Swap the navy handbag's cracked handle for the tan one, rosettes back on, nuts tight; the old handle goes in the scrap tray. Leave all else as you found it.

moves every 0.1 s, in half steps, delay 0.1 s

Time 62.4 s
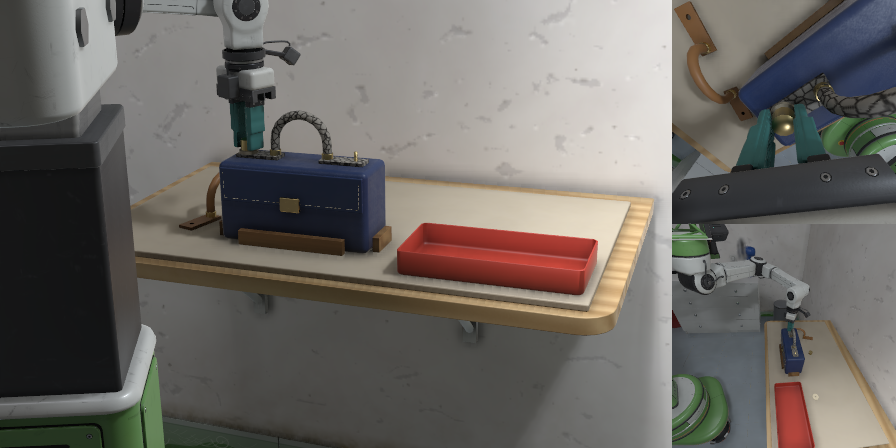C519 R461610668500600500575500434024e381541648

R501498498500380500500
R501498498500380500500e498506499
R500500500500382500500
R502498501500382500500
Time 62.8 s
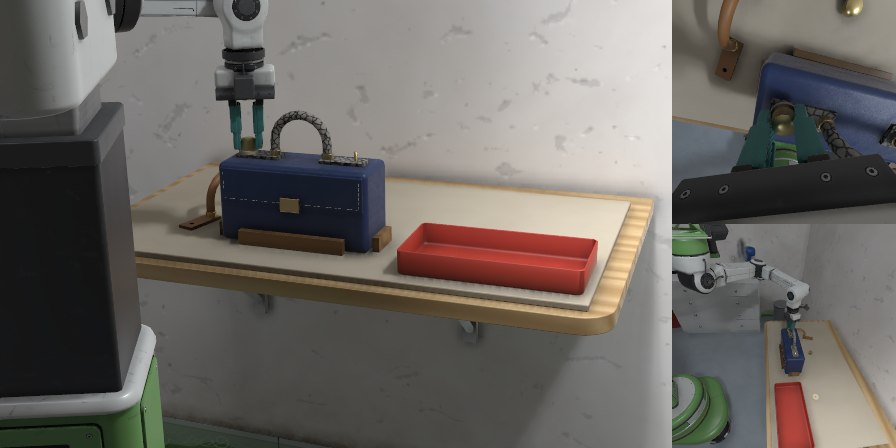C519 R461609668500600500599500515024e381543648

R502498501500380500500e499514497
R503498499500380500500
R501498498500382500500
R501498498501382498500e500518496
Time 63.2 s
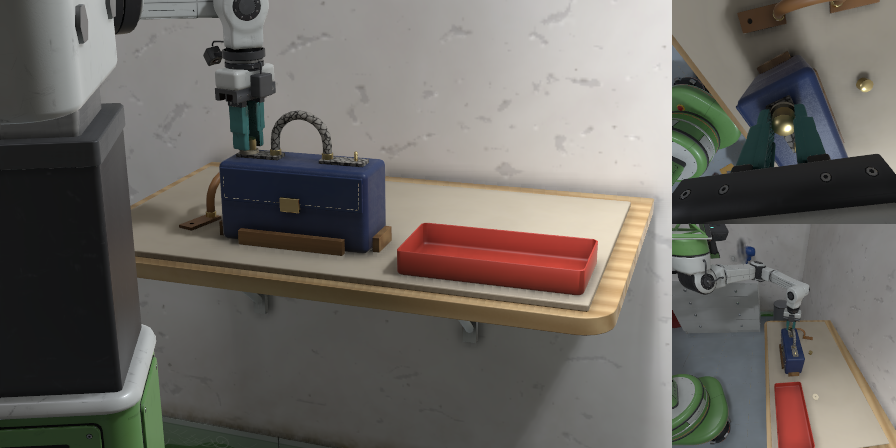C519 R461609668500600500552500586024e381546647

R502498501500380500500
R502498501500380500500e499514497
R501498498500382500500
R501498498500382500500
